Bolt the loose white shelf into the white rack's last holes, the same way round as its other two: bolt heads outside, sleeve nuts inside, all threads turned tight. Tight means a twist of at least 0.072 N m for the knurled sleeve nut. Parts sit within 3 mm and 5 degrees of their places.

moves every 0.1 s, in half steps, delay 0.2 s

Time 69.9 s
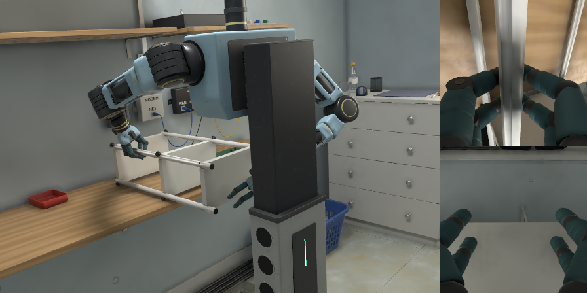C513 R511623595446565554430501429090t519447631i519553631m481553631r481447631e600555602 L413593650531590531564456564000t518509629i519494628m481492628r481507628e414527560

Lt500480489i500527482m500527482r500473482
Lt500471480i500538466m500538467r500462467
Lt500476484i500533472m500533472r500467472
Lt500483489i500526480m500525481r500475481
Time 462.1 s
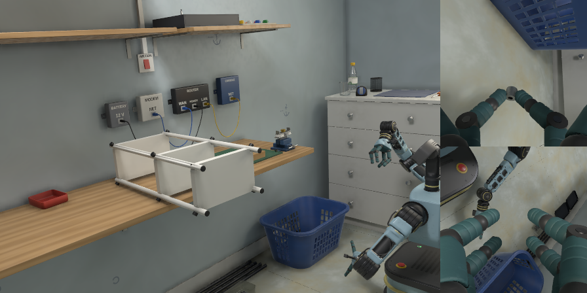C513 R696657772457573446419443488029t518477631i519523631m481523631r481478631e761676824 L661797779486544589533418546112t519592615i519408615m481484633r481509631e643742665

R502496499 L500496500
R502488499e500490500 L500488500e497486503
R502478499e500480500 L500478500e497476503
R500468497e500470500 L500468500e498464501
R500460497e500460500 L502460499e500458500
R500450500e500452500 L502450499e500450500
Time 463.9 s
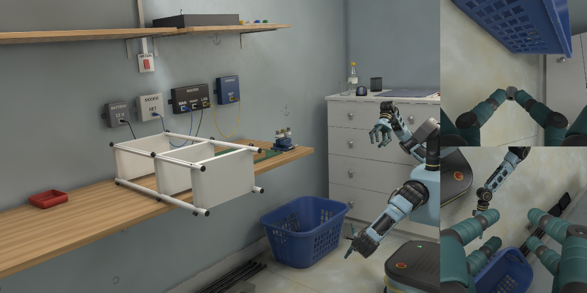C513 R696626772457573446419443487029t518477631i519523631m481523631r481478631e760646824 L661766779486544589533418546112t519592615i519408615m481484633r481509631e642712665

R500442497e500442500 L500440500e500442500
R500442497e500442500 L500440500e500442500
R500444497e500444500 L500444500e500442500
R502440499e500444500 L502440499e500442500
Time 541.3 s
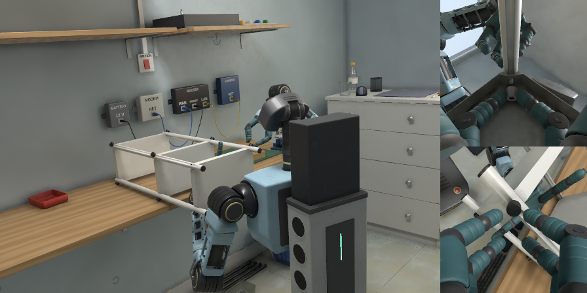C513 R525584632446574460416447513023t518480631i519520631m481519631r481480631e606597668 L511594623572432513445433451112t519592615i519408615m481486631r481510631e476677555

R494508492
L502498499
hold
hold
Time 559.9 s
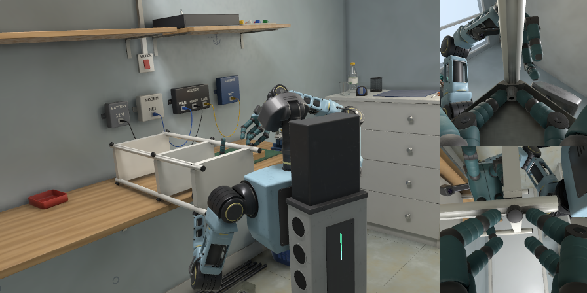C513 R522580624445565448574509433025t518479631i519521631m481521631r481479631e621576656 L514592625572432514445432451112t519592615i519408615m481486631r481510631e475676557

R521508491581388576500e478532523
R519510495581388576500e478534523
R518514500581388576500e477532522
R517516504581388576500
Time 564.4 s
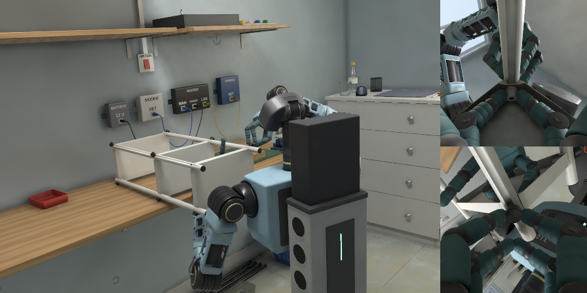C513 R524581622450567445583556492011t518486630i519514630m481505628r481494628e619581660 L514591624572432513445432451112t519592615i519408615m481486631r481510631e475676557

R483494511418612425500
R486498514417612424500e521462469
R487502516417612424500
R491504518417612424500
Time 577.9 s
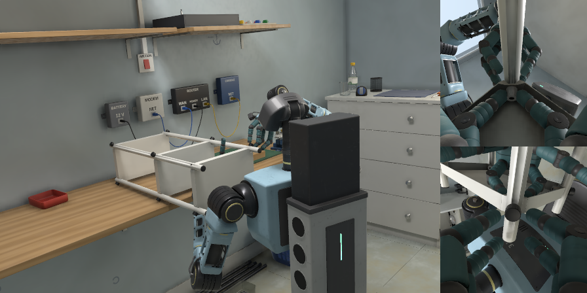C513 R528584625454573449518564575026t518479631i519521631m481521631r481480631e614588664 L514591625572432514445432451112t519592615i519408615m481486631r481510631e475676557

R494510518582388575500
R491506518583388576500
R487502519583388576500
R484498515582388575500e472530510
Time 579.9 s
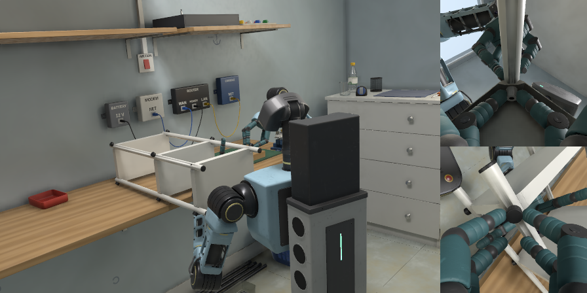C513 R522585630445574461420440499015t519485631i519516632m481514631r481487631e602601668 L514591625572432513445432451112t519592615i519408615m481486631r481510631e475676557

R518506493435590440500t500510496i500484493m500488494r500512494e531470493
R517504489431594438500t500513495i500479491m500483492r500517492e532468492
R517502489430594436500t500512495m500487494
R516498485430594436500t501513495
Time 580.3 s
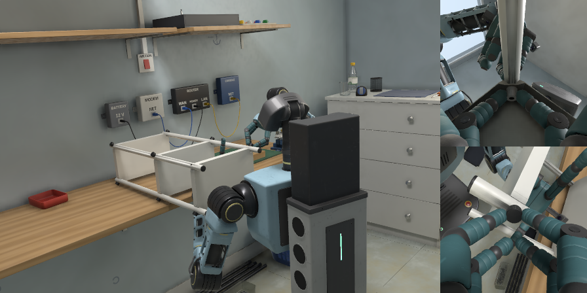C513 R525587630450576459420478556012t518486631i519515631m481506628r481495628e606597668 L514591625572432513445432451112t519592615i519408615m481486631r481510631e475676557

R512496483430594436500
R510496481431596435500
R509496482435590440500
R507496486450568455500
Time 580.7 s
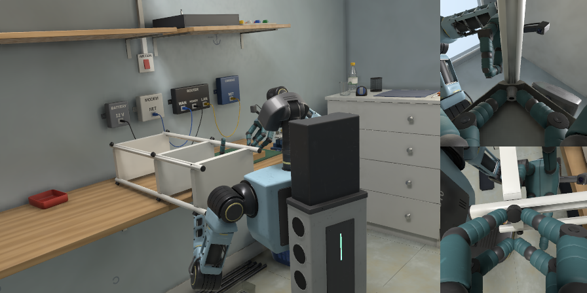C513 R527586627454576455458527587012t519487631i519514631m481506628r481495628e610593666 L514591625572432513445432451112t519592615i519408615m481486631r481510631e475676557

R504496492
hold
hold
hold
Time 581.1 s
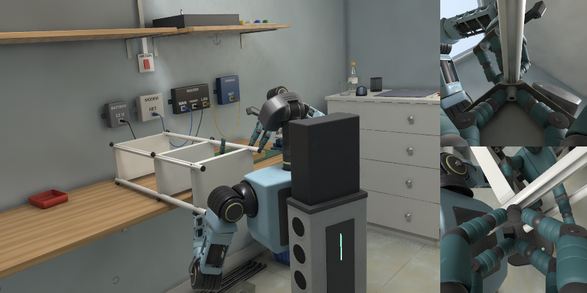C513 R528586626454575452484546587012t519487631i519515631m481506628r481495628e612591665 L514591625572432514445432451112t519592615i519408615m481486631r481510631e475676557

hold
R501494492475534476500t500515493i500477489m500486493r500514493e508486494
R500492487455562457500t499522488i500467480m500476485r500523485
R500492487455564457500t499523487i500465478m500475483r500525483
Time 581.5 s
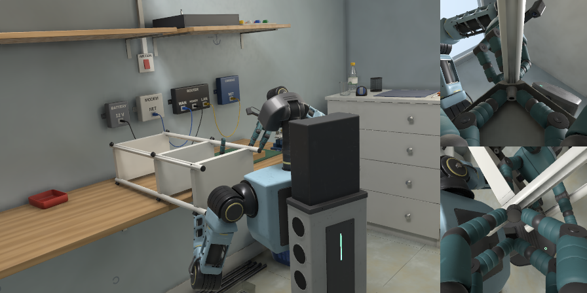C513 R527586626454575452487548587012t519487631i519515631m481506628r481495628e612591665 L514591625572432514445432451112t519592615i519408615m481486631r481510631e475676557

Rt500524487i500464477m500475482r500526482
R501496494485518489500i500463476m500474482r500527481
R502498496495506497500t500525487i500462475m500473481r500528480
hold
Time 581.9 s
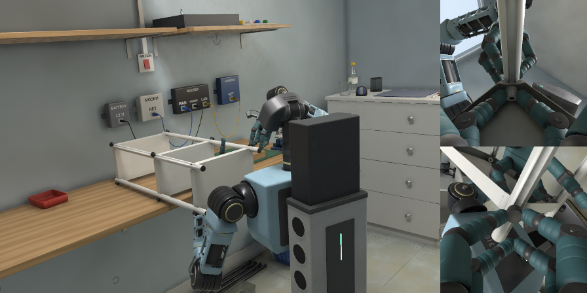C513 R527585624454573450520564574010t519488630i519515631m481505627r481495628e614588664 L514591625572432514445432451112t519592615i519408615m481486631r481510631e475676557

Rr500527480
hold
R500498497499502498500t501524487i500463476m500474482r500526481
R499496496487518487500
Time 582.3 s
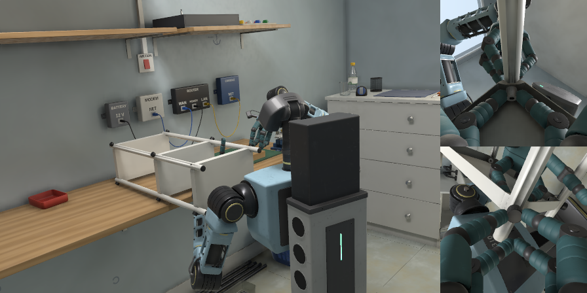C513 R527585624454573449521564574010t518488630i519515631m481505627r481495628e614588664 L514591625572432514445432451112t519592615i519408615m481486631r481510631e475676557

R498494494477532478500
R498494494477532478500t500523488i500464477m500475483r500525482
hold
R500498497492510494500
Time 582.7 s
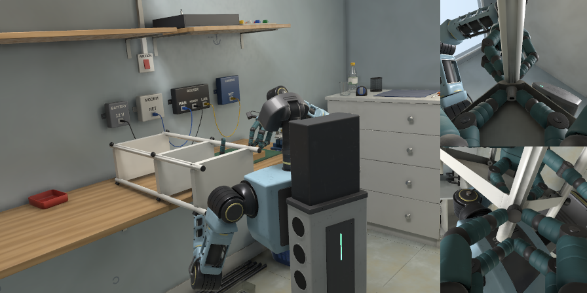C513 R527584624454572448535568565010t519488630i519515631m481505627r481495628e614587664 L514591625572432514445432451112t519592615i519408615m481486631r481510631e475676557

hold
hold
hold
R499496496488518489500
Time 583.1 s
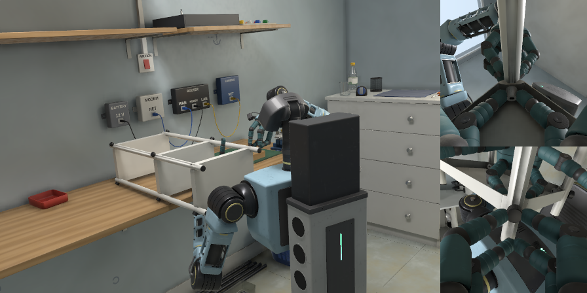C513 R527584623454572448539569560011t519488630i519515631m481505627r481495628e615587663 L514591625572432514445432451112t519592615i519408615m481486631r481510631e475676557

R498494494477534478500
R498494494477534478500e512486493
R499496496483522486500
hold
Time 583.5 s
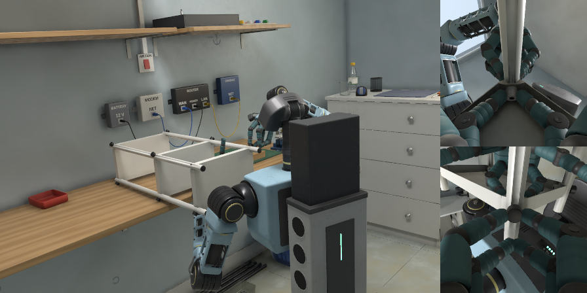C513 R527584623453571447553570547011t519488630i519515631m481505627r481495628e615586663 L514591625572432514445432451112t519592615i519408615m481486631r481510631e475676557

hold
hold
hold
R497496497487518487500
R496494495477534478500
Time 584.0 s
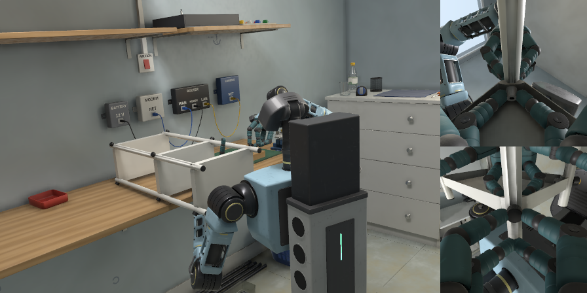C513 R527583623453570447555571544011t519488630i519515631m481505627r481495628e616585662 L514591625572432514445432451112t519592615i519408615m481486631r481510631e475676557

R496494495475534476500
hold
R499498498492510494500
hold
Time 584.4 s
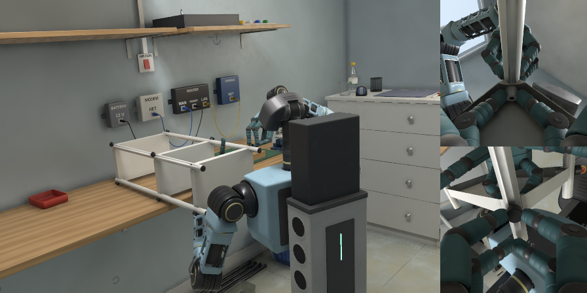C513 R526583623452569446568568527011t519488630i519515631m481505627r481495628e617584662 L514591625572432514445432451112t519592615i519408615m481486631r481510631e475676557

hold
hold
R497496497487518487500
R495494497477534478500
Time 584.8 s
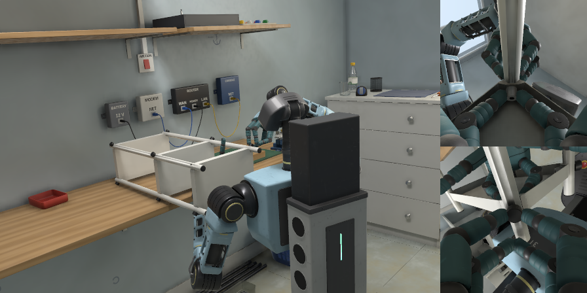C513 R526583623452569446569568526011t519488630i519515631m481505627r481495628e617584662 L514591625572432514445432451112t519592615i519408615m481486631r481510631e475676557

R495494497477534478500
R497496497483522486500
R500498497492510494500
hold
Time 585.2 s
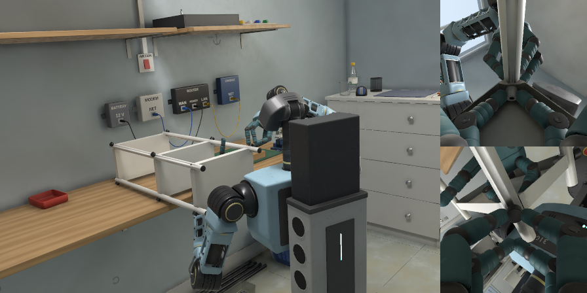C513 R525582622450568446577563508011t519488630i519515631m481505627r481495628e618583661 L514591625572432514445432451112t519592615i519408615m481486631r481510631e475676557

hold
hold
R499498498487518487500i501463476
R496494498477534478500
R496494498477534478500
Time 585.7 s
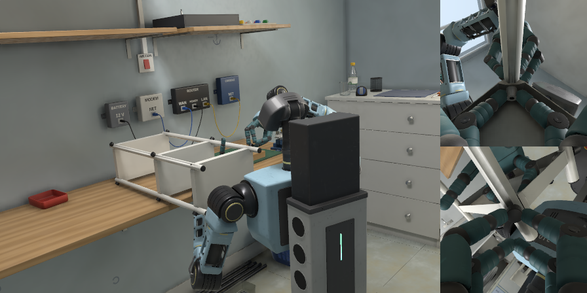C513 R525582622450568446578562506011t519488630i519515631m481505627r481495628e618583661 L514591625572432514445432451112t519592615i519408615m481486631r481510631e475676557

R497496500483522486500
R499498498
hold
hold
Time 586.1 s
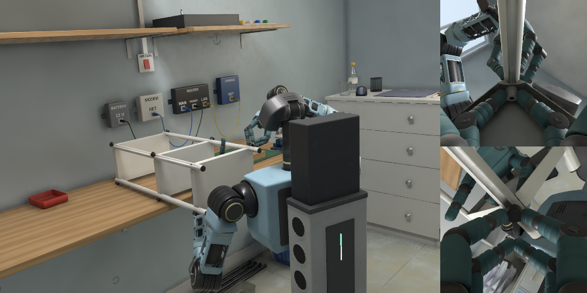C513 R524581622449567446584553487010t519488630i519514631m481505627r481495628e619582660 L514591625572432514445432451112t519592615i519408615m481486631r481510631e475676557

hold
R499496498487518487500
R496496501477534478500
R496494501477534478500e510486490
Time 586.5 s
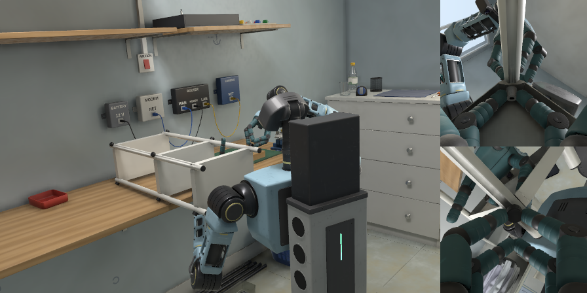C513 R524581623448566446584550481010t519488630i519514631m481505627r481495628e619581660 L514591625572432514445432451112t519592615i519408615m481486631r481510631e475676557

R497496500
R500498500492510494500
R502498499
hold
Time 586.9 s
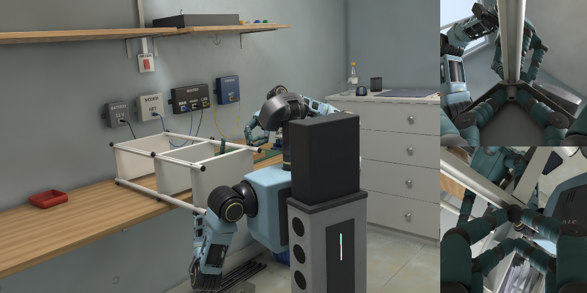C513 R523581623447566446585541467010t519488630i519514631m481505627r481495628e620580659 L514591625572432514445432451112t519592615i519408615m481486631r481510631e475676557

Ri501463476
R502498499497504497500t499521490i501466479m500477485r500523485
R497496500482526481500t499518491i501469482m500480488r500520487
R493496504464552465500t500516493i502472485m500483491r500517490
R489494506447574451500t500515494i502474487m500485492r500515492
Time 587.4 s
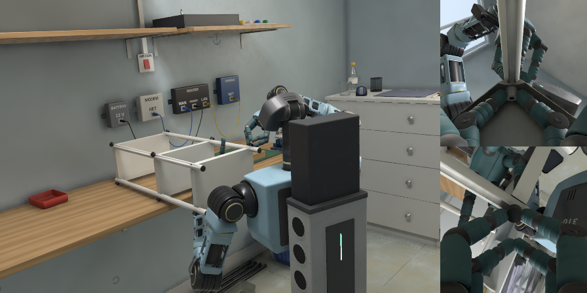C513 R523581623447566446585538463011t518487630i519514631m481505627r481495628e620580659 L514591625572432514445432451112t519592615i519408615m481486631r481510631e475676557

R489496509439584444500t500514494i502475487m500486492r500514492
R488498510436588441500i501476488m500487493r500513493e517470476
R490502513435588440500t501513495i501477489m500488494r500512494e517468473
R492502512433588441500i501478490
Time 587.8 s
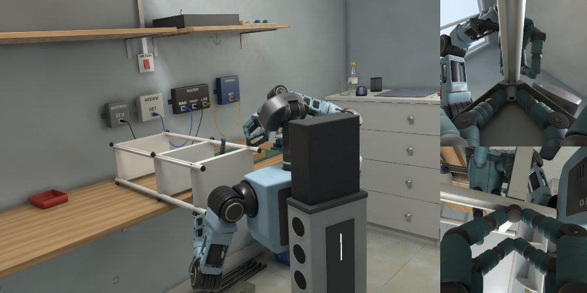C513 R521580625443565449567501426011t518487631i519514631m481506628r481495628e622576656 L514591625572432514445432451112t519592615i519408615m481486631r481510631e475676557

R493504511439586444500i501479490m500489494r500511494
R496504508454564460500i501480490
R498502504474538475500i501480490
R500500500488516489500i501480491
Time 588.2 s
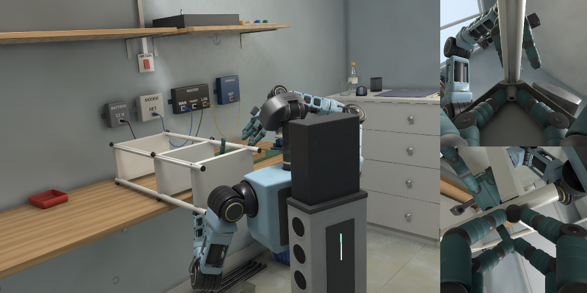C513 R520581627441566454523459412011t518486631i519514631m481506628r481495628e624572652 L514591625572432514445432451112t519592615i519408615m481486631r481510631e475676557

Ri501480491
Ri501480491
Rt500513495i501480491m500490495
R500500497496506495500t500516493i501477489m500486493r500514492
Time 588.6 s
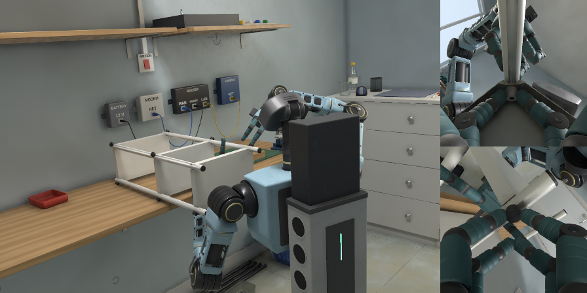C513 R520581627440566454515454413012t518486631i519514631m481506628r481495628e624571651 L514591625572432514445432451112t519592615i519408615m481486631r481510631e475676557

R501504502475534476500t500519491i501472485m500481489r500519489
R501506507454562460500t500520490i501471484m500481488r500520488
R501506507455560461500i501471484
R501504504470542473500i501472484r500519488
Ri501471483m500480488r500520487
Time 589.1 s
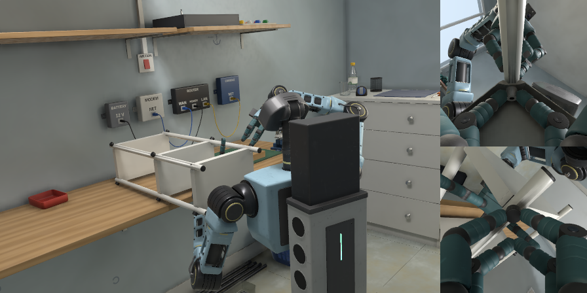C513 R520582628440567457489440421011t518487631i519514631m481506628r481495628e625569649 L514591625572432514445432451112t519592615i519408615m481486631r481510631e475676557

Rt501520490i501470483
Rm500480487r500521487
hold
R500500497495506497500
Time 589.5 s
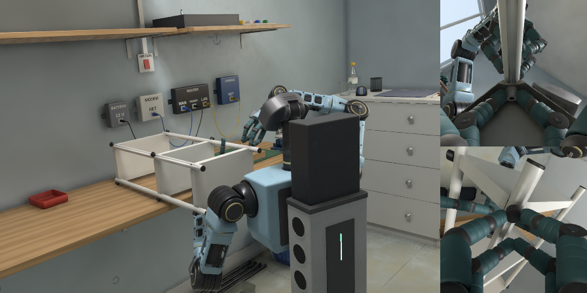C513 R520582629441568458479436426011t517487631i519514631m481505628r481495628e625568649 L514591625572432514445432451112t519592615i519408615m481486631r481510631e475676557

R503504500474534478500
R505508503454560460500e507476474
R505508503456560459500e506476472
hold
